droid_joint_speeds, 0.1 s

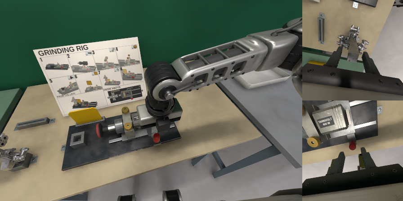R joints 91 25 -101 125 -95 81 91, 297 -45 134, 0 0 -100, 17 -99 0, 44. L joints -42 72 59 120 -95 109 -65, 275 461 208, 0 0 -100, -98 -18 0, 55. Torso joints 433. Base. Head -5 50. Camera 117 -7 502, 64 -6 -77, -9 -100 0

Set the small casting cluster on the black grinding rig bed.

[0.00, 0.00, 0.00, 0.00, 0.00, 0.00, 0.00, 0.60, -0.01, -0.01, -0.01, 0.00, -0.01, -0.01, 0.00, 0.50, 0.000, 0.000, 0.000, 0.00, 0.00, 0.00]
